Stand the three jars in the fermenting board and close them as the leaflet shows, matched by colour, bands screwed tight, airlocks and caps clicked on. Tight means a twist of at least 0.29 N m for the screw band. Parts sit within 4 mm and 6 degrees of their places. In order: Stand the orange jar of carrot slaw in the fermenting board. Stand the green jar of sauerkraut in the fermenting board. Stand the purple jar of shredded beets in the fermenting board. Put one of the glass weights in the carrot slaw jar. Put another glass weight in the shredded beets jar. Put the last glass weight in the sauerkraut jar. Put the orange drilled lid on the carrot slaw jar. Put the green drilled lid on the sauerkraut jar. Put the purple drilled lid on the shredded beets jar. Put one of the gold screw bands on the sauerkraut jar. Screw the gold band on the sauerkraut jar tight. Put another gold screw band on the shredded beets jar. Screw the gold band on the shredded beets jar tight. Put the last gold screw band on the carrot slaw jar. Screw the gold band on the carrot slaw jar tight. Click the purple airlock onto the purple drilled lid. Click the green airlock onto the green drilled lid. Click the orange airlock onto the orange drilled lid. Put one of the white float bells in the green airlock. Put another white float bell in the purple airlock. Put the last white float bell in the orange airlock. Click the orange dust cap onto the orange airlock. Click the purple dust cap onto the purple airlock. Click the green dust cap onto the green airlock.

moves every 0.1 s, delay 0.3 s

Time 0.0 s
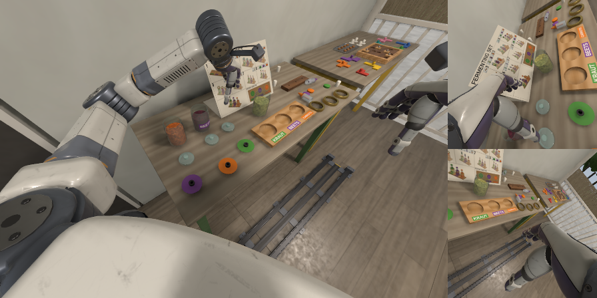C552 R591559308500600500536500593096t515488623i521606624m504606625r487607622l472604602e618495211 L510578376500600500464500407096t515512623i521394624m504394625r487393622l472396602e426564337 E520552

hold
R500499500 L500499500
R500495500e500495500 L500495500e500495500
R500489500e500489500 L500489500e500489500
R500483500e500482500 L500483500e500482500
R500479500e500479500 L500479500e500479500
R500474500e499477499 L500474500e501476500
R500472500e499477499 L500472500e502476501
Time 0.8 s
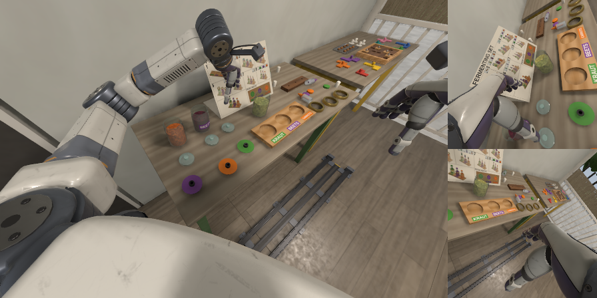C552 R591559308500600500536500593096t515488623i521606624m504606625r487607622l472604602e618495211 L510577376500600500464500407096t515512623i521394624m504394625r487393622l472396602e426563337 E520552

R500474500e500477499 L500474500e501476500
R500476500e500477500 L500476500e500476500
R500478500e500477500 L500478500e499477500
R500478500e500478500 L500478500e500478500
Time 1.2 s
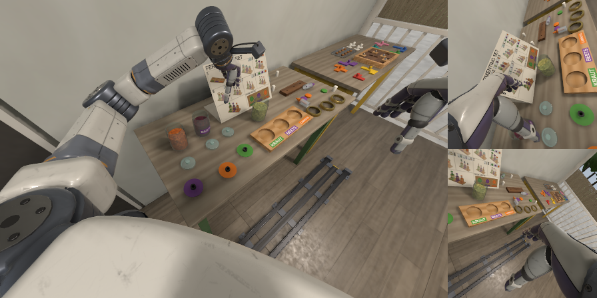C552 R591557308500600500536500593096t515488623i521606624m504606625r487607622l472604602e618493210 L510576376500600500464500407096t515512623i521394624m504394625r487393622l472396602e427562338 E520552

R500479500e500478500 L500479500e500479500
R500478500e500478500 L500478500e500478500
R500479500e500478500 L500478500e500478500
R500479500e500479500 L500479500e500479500
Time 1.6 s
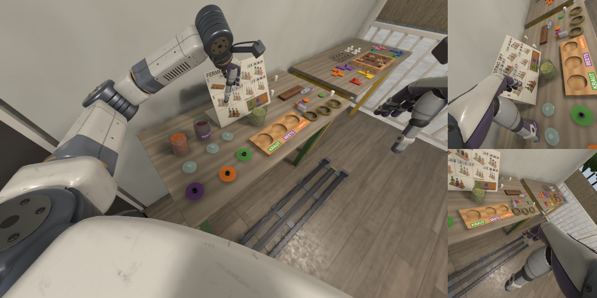C552 R591557308500600500536500593096t515488623i521606624m504606625r487607622l472604602e618495210 L510576376500600500464500407096t515512623i521394624m504394625r487393622l472396602e427563338 E520552

R500479500e500479500 L500478500e500479500
R500479500e500478500 L500479500e500478500
R500478500e500478500 L500478500e500478500
R500478500e500478500 L500479500e500478500
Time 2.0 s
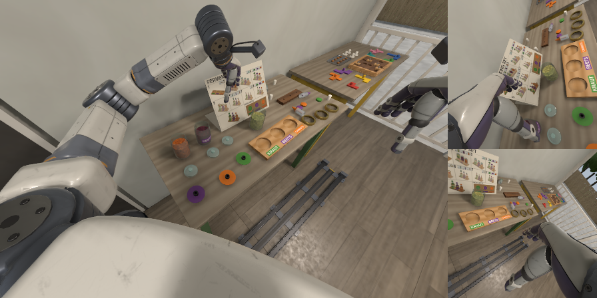C552 R591557308500600500536500593096t515488623i521606624m504606625r487607622l472604602e618495210 L510576376500600500464500407096t515512623i521394624m504394625r487393622l472396602e427563338 E520552

R500478500e500478500 L500478500e500478500
R500478500e500478500 L500478500e500478500
R500480500e501479500 L500479500e500479500
R500479500e501479500 L500479500e500479500
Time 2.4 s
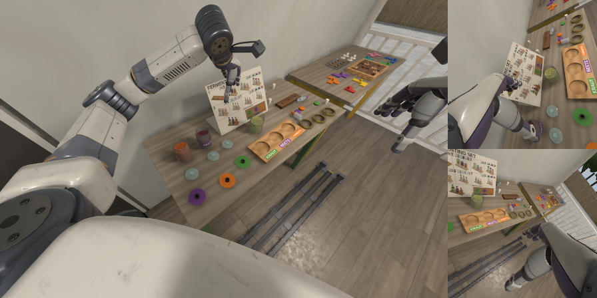C552 R591557308500600500536500593096t515488623i521606624m504606625r487607622l472604602e618495210 L510576376500600500464500407096t515512623i521394624m504394625r487393622l472396602e427563338 E520552

R500478500e500478500 L500478500e500478500
R500479500e500478500 L500479500e500479500
R500483500e500478501 L500483500e499480499
R500489500e501483502 L500489500e499486499
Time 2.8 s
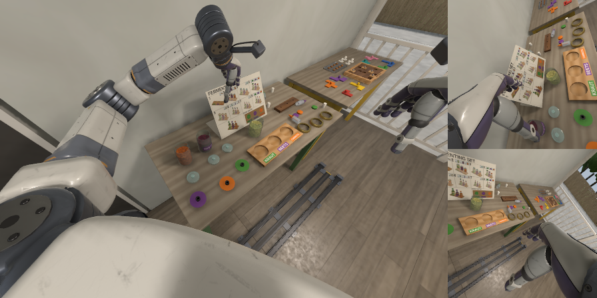C552 R591557308500600500535500593096t515488623i521606624m504606625r487607622l472604602e618494210 L510576376500600500464500407096t515512623i521394624m504394625r487393622l472396602e427562338 E520552

Le498494499
R500499500
hold
hold
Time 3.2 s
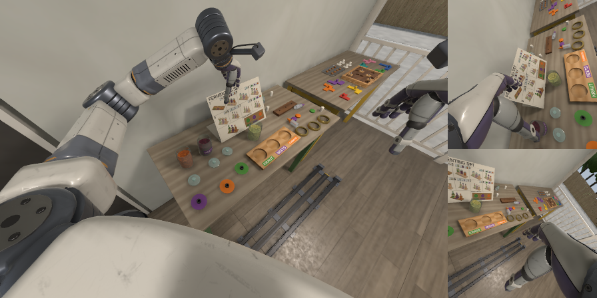C552 R591559308500600500536500593096t515488623i521606624m504606625r487607622l472604602e618495211 L510578376500600500464500407096t515512623i521394624m504394625r487393622l472396602e426564337 E520552

hold
hold
hold
R499500500500501502500
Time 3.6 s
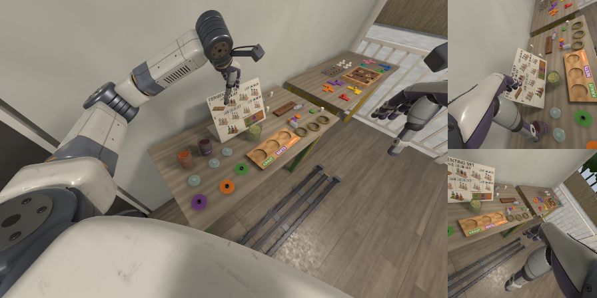C552 R591559308500600500536500593096t515488623i521606624m504606625r487607622l472604602e618495211 L510578376500600500464500407096t515512623i521394624m504394625r487393622l472396602e426564337 E520552

R496501499501502505500
R493502498501503509500e503504495
R490502496501504514500e504505492
R487502495502506519500e505508490
R483500495502508523500e508511488
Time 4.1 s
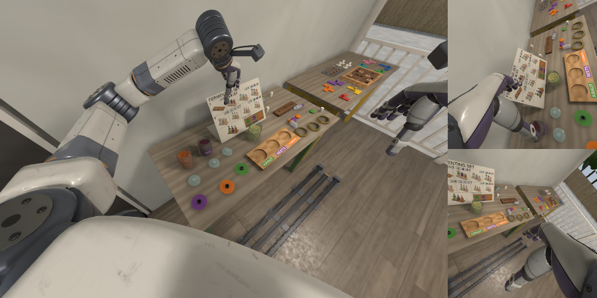C552 R589560307492600501538502592096t515488623i521606624m504606625r487607622l472604602e619496210 L510578376500600500464500407096t515512623i521394624m504394625r487393622l472396602e426564337 E520552

R481498496502509527500e509513487
R478495497503511532500e510516485
R476491497503513536500e511518483
R476485498502514541500e512521483
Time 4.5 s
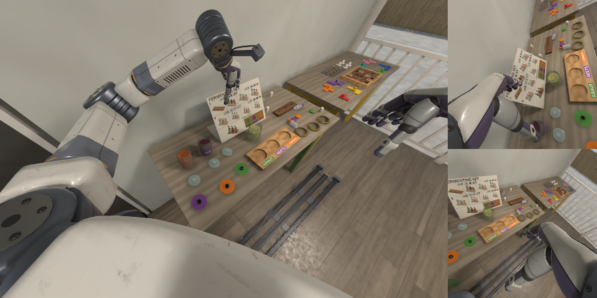C552 R582560306465594506545511589096t515488623i521606624m504606625r487607622l472604602e622500206 L510578376500600500464500407096t515512623i521394624m504394625r487393622l472396602e426564337 E520552

R478479499502515544500e512524483
R481473501501517548500e513528482
R486467503500519552500e512531483
R494462505498520556500e512533484
